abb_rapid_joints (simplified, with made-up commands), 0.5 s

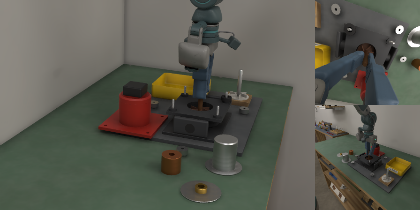R joints -11 40 101 0 40 -5, 582 109 96, 0 0 -100, -28 96 0, 11. Torso joints 256. Camera 40 1086 488, 53 -77 -36, -82 -58 4
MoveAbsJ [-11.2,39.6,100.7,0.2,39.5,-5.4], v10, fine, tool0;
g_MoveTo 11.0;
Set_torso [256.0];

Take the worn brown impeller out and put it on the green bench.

MoveAbsJ [-11.1,38.3,100.8,0.2,40.7,-5.5], v20, fine, tool0;
g_MoveTo 0.0;
